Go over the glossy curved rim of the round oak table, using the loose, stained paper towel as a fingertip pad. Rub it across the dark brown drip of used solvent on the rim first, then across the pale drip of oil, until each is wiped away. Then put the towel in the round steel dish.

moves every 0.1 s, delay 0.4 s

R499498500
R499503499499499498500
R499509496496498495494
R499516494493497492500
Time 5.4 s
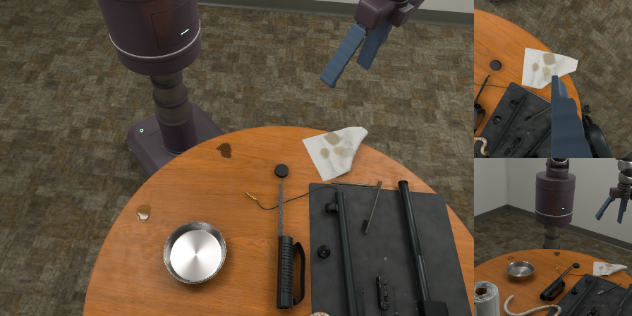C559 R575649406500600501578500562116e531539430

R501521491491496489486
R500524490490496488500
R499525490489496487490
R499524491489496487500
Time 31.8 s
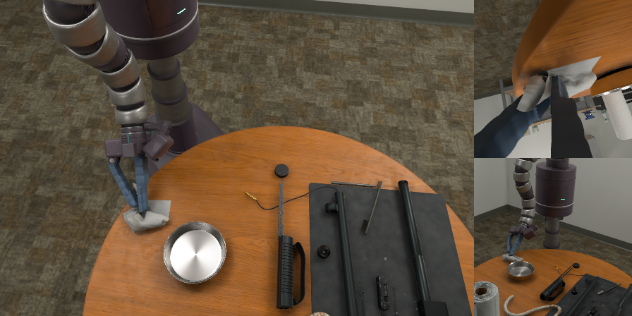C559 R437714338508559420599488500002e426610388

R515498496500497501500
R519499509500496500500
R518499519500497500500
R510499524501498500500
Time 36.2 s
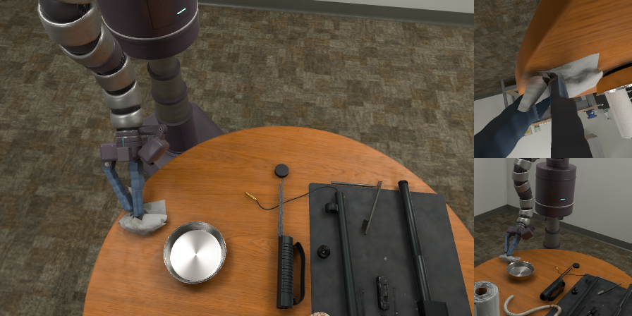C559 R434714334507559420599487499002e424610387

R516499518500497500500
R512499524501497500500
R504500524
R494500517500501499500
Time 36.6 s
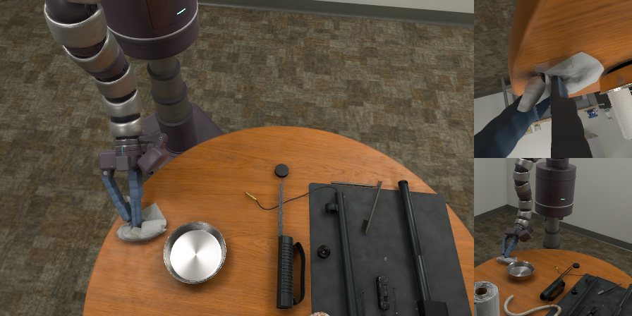C559 R436714329507559419599488500002e427609384

R483500508500503499500
R478500498500504500500
R478500486500504500500
R484500478500504500500
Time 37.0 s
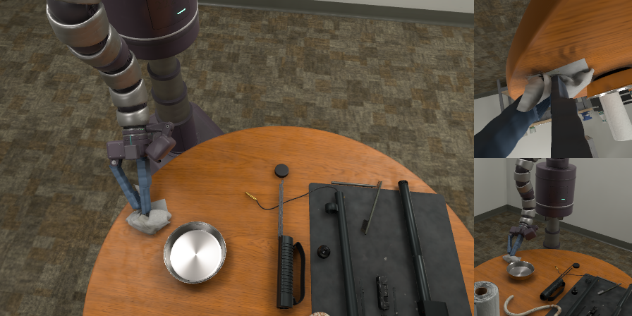C559 R440714338509559420599488502002e428610387

R496500475500501501500
R509499479499499501500
R520499490499497501500
R525499503500496500500
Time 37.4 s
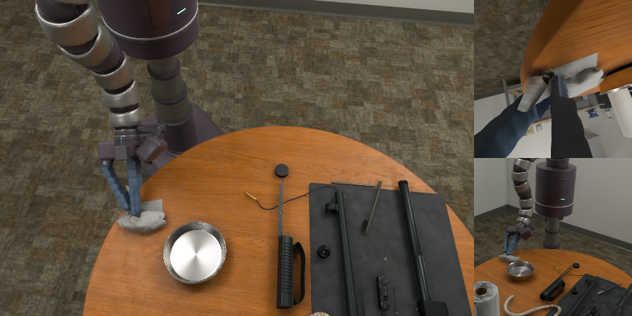C559 R433714335506559420599487498002e422610388

R522499516501496500500
R512499524
R498500526
R485500522500502499500
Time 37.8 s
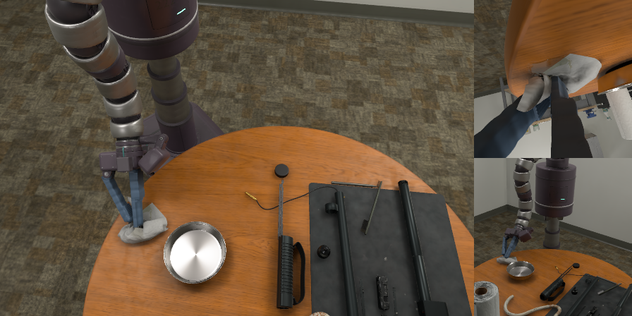C559 R437714328508559419599488501002e428609384

R475500513501505499500
R473500500501505500500
R477500485500504501500
R486500476499503501500
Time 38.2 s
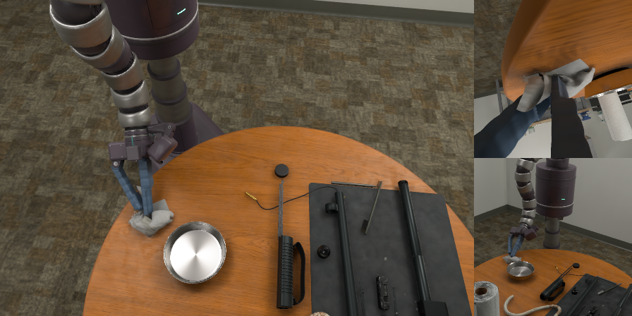C559 R441714338509559420599488503002e429610387

R499500474499501500500
R510499479499499500500
R519499491500497501500
R521499505500496501500
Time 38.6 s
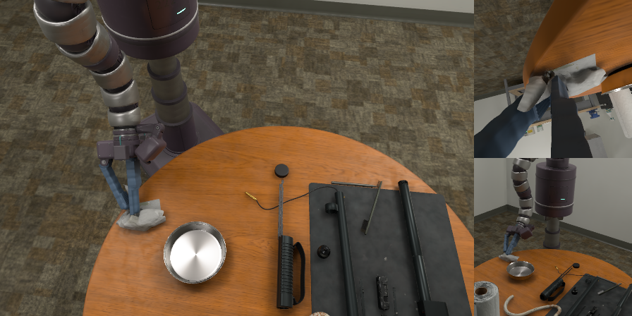C559 R432714335506559420599487497002e422610388

R517499518500497500500
R510499525501498499500
R501500524
R493500518500500500500
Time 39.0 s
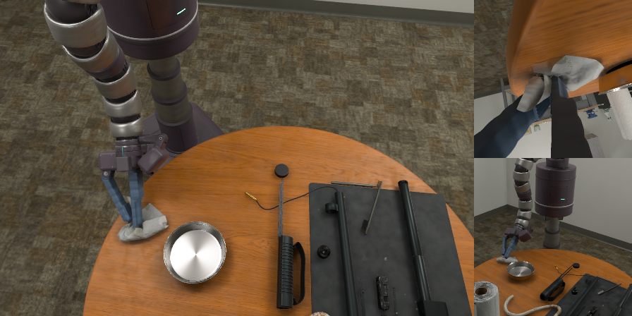C559 R437714329507559420599488500002e427609384

R486500507500502500500
R482500495500504500500
R482500483500504500500
R486500477
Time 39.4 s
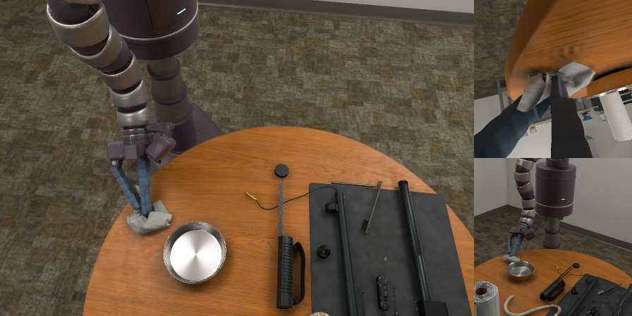C559 R440714338509560420599488502002e428610387

R493499477
R501499484499501501500
R509499495499499501500
R514499508500498500500
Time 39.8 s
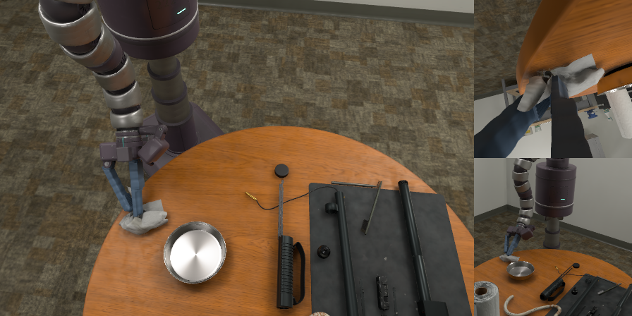C559 R434714334507559420599487499002e424610387

R515499519501497500500
R512499524
R505499523
R496500517500500499500
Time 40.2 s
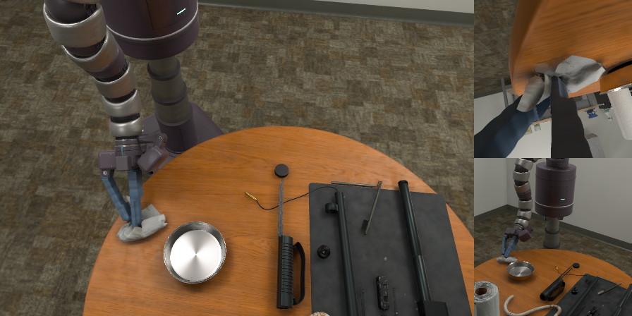C559 R436714329507559419599488500002e427609385

R486500506500502499500
R480500495500503500500
R479500484500504500500
R484500478
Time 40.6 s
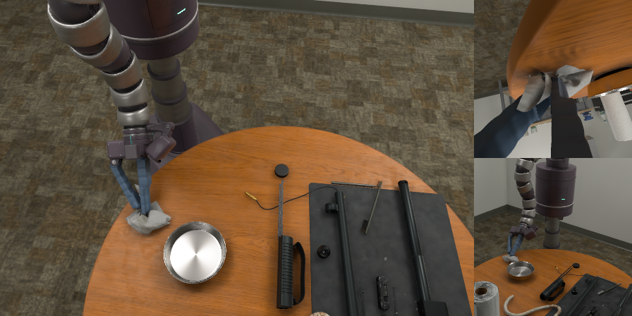C559 R440714338508560420599488502002e428610387

R494499477499502501500
R506499481499500501500
R518499492499497501500
R523499504500496500500
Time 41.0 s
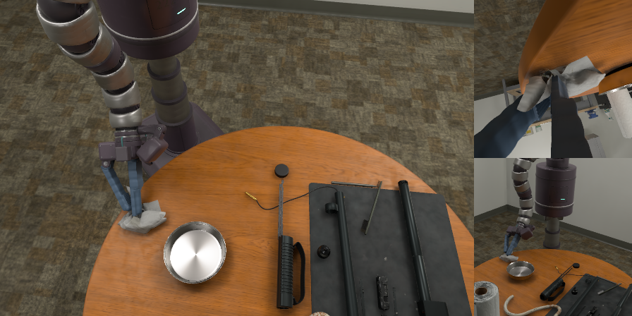C559 R433714335507559420599487498002e423610387

R520499516501496500500
R515499520
R507499512500498499500
hold
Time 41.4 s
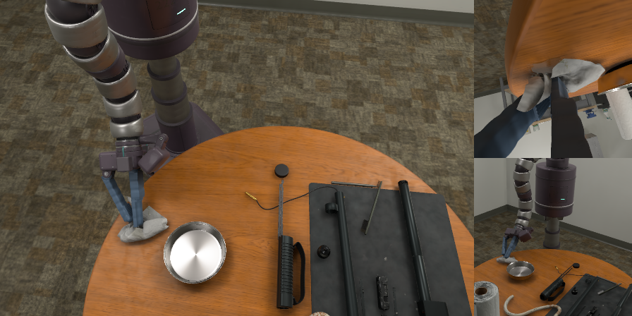C559 R437714329508559419599488501002e428609384

hold
R499499502
R494499509500501500500
R488499518501502500500
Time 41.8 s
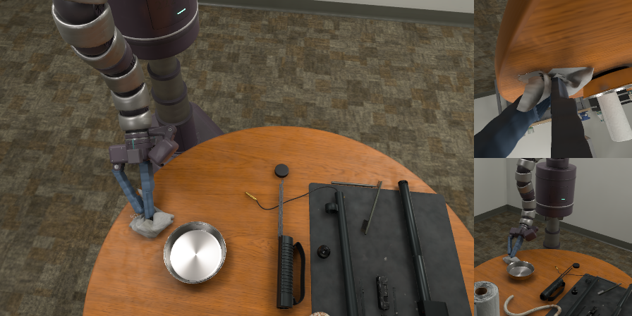C559 R443714334510559420599488504002e430610386

R480499516501504500500
R473500506500506500500
R474500492499505500500
R479500481499504501500
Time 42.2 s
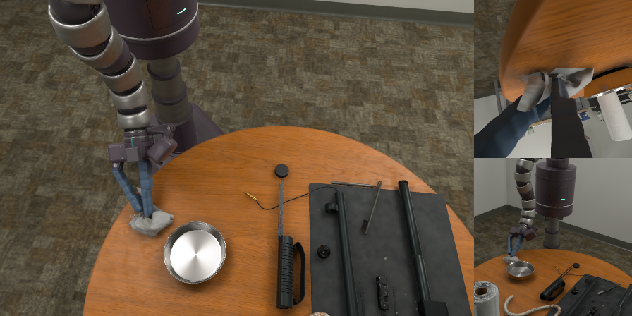C559 R441714337510560420599488503002e429610386

R492499475
R506499474499500501500
R518499483499497500500
R525499498500496500500
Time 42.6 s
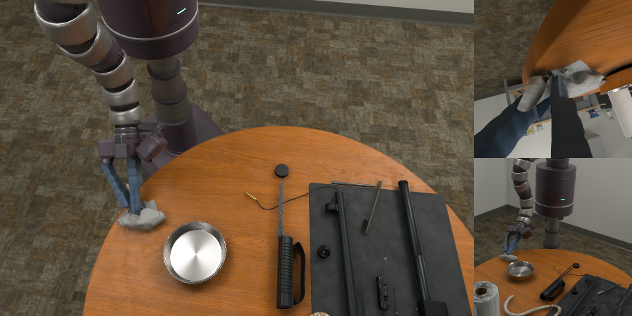C559 R432714337506559420599487498002e422610388

R522499512501496500500
R516499522501497500500
R504499526
R494500524500500500500
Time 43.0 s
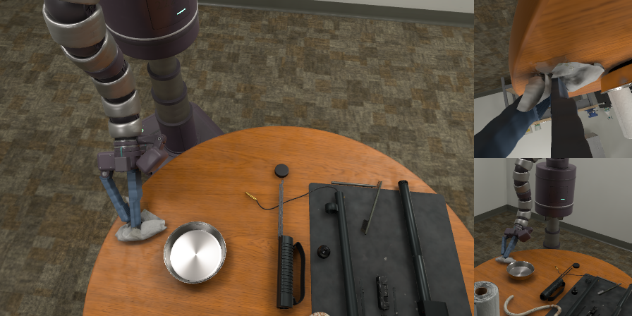C559 R436714328507559419599488500002e427609384

R485500515500502499500
R480500503501504499500
R480500490500504500500
R483500479499503501500
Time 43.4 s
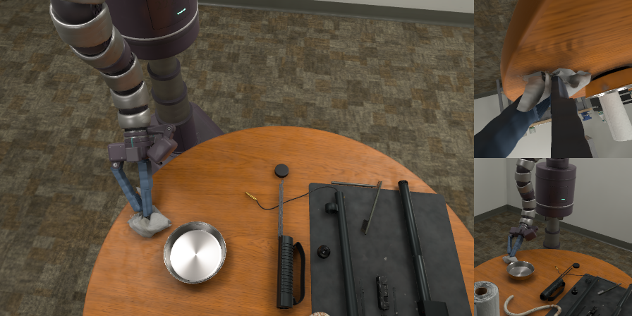C559 R441714337509560420599488503002e429610386

R490500476
R498499478
R507499489500500500500
R513499502500498500500
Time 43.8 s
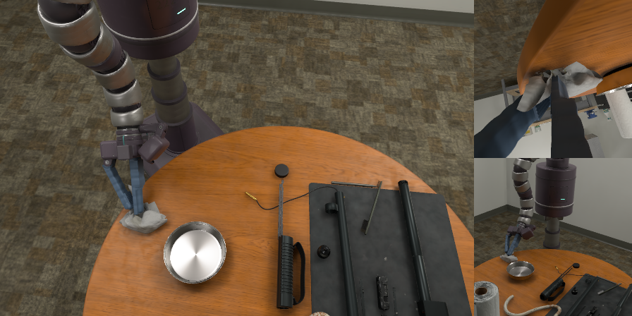C559 R434714336507559420599487499002e423610388

R515499515500497500500
R514499523501497500500
R508499524
R501499520
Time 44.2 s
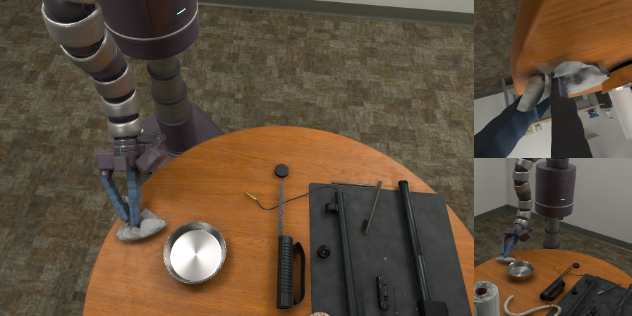C559 R435714329507559419599487499002e426609385

R492500511500501500500
R485500500500503500500
R481500489500504500500
R481500480499504500500
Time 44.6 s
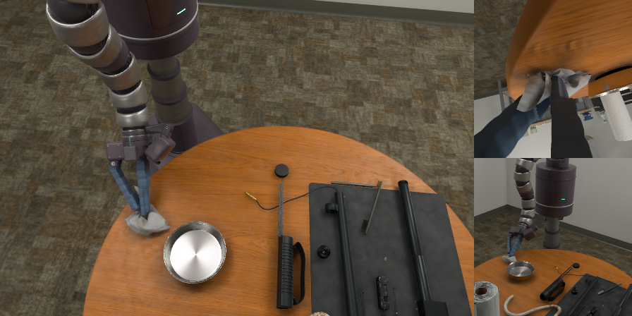C559 R440714337509560420599488502002e428610387

R489499477
R498499479499501501500
R509499488500499501500
R517499501500497500500
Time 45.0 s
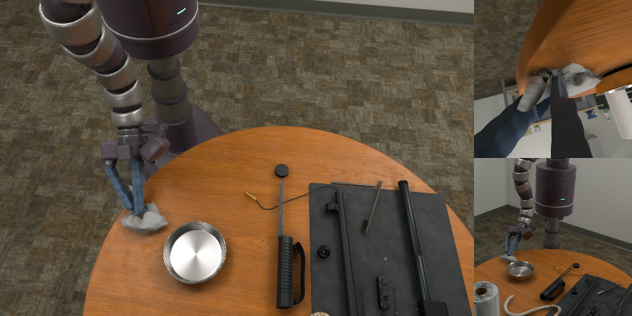C559 R435714336507559420599487499002e424610387

R520499513500496500500
R518499522501496500500
R507500524
R495500523501501499500
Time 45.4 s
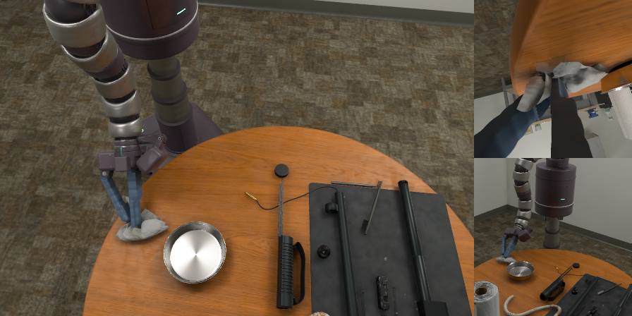C559 R436714328507559419599488499002e427609384

R483500516501503499500
R475500507500505500500
R473500493500505500500
R479500481499504501500
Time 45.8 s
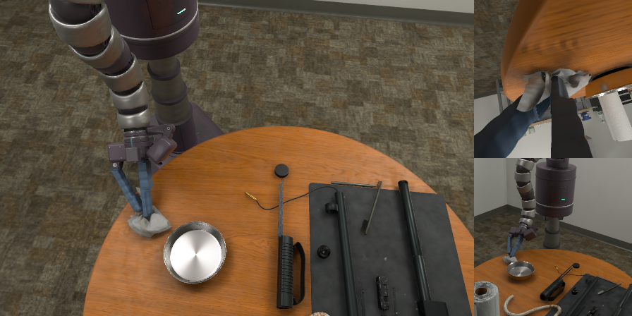C559 R441714337509559420599488503002e429610386

R492500475499502501500
R507499475499499501500
R519499484500497501500
R526499497500496500500
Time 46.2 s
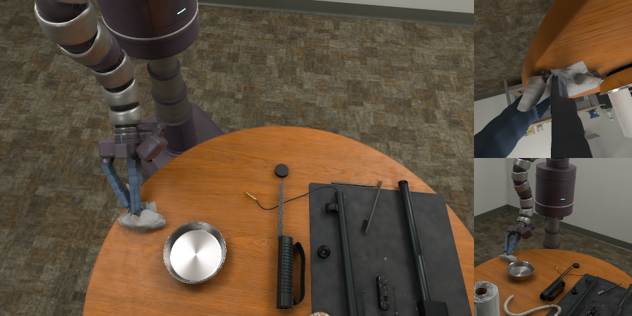C559 R432714337506559420599487497002e422610388

R524499511500496500500
R517499521501497500500
R504499526
R492500525501501499500
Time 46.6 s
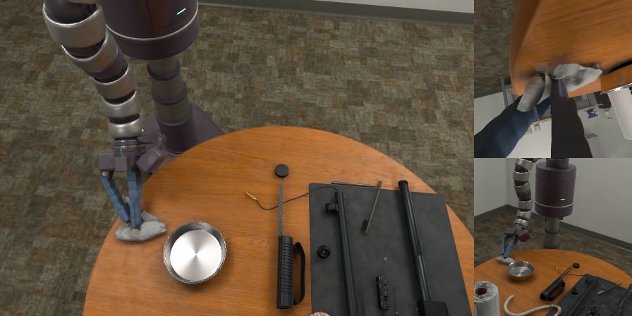C559 R436714328507559419599488500002e427609384

R482500516500503499500
R476500506500504500500
R477500491500504500500
R482500480500504500500
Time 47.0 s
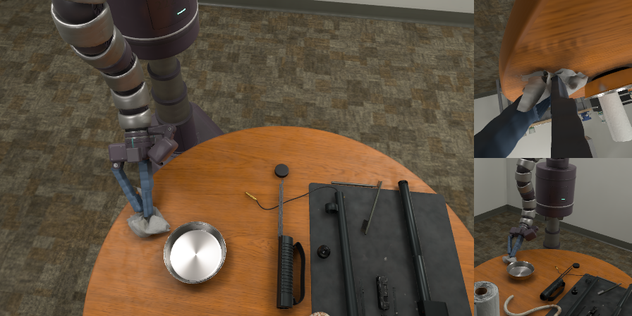C559 R441714336509560420599488503002e430610386

R492500476499502501500
R502499477499500501500
R511499487500499500500
R516499500500497500500
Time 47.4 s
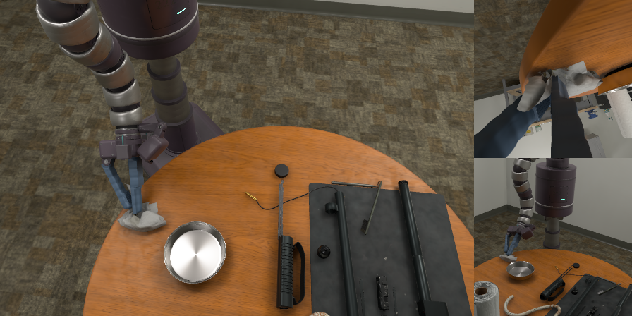C559 R433714336506559420599487498002e423610388

R516499514500497500500
R513499524501497500500
R507499525
R500500521
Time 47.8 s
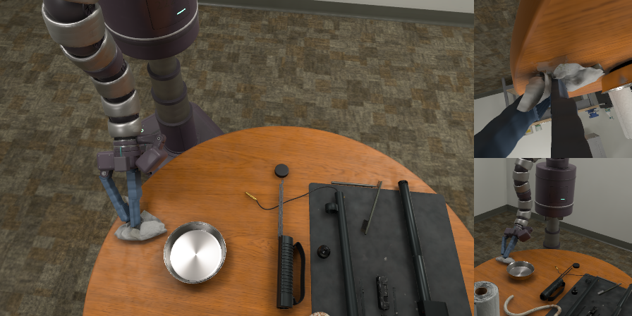C559 R435714329507559420599487499002e426609385

R493500511500501500500
R486500501500503500500
R482500489500504500500
R482500480500504500500
